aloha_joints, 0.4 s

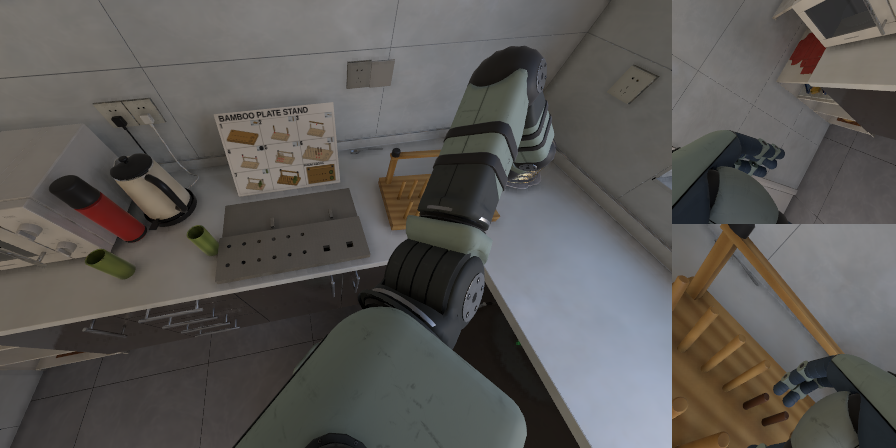R joints 148 54 -92 97 -52 9 -23, 147 -692 957, 0 -1 -100, 66 -75 0, 46, tips 12 10 105, 20 69 105, 5 69 105, -8 34 55. L joints 157 -8 -58 120 -31 -10 6, 410 456 1155, 1 0 -100, -82 -58 -1, 81, tips 13 10 103, 18 -89 104, 3 -89 105, -11 -90 102. Torso joints 781. Base. Head -48 56. Camera 99 -53 1501, 37 -41 -83, -74 -67 0
[2.739, -0.138, -1.008, 2.098, -0.538, -0.180, 0.107, 1.00, 0.013, 0.010, 0.103, 0.018, -0.089, 0.104, 0.003, -0.089, 0.105, -0.011, -0.090, 0.102, 2.591, 0.935, -1.614, 1.687, -0.912, 0.161, -0.394, 0.57, 0.012, 0.010, 0.105, 0.020, 0.069, 0.105, 0.005, 0.069, 0.105, -0.008, 0.034, 0.055, 0.781, 0.000, 0.000, 0.000, -0.837, 0.986]

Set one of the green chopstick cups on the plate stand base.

[2.740, -0.139, -1.008, 2.100, -0.538, -0.179, 0.106, 1.00, 0.013, 0.010, 0.103, 0.018, -0.089, 0.104, 0.003, -0.089, 0.105, -0.011, -0.090, 0.102, 2.531, 0.720, -1.484, 1.942, -0.939, 0.190, -0.552, 0.93, 0.012, -0.004, 0.105, 0.020, 0.082, 0.105, 0.005, 0.084, 0.105, -0.008, 0.034, 0.055, 0.781, 0.000, 0.000, 0.000, -0.835, 0.986]
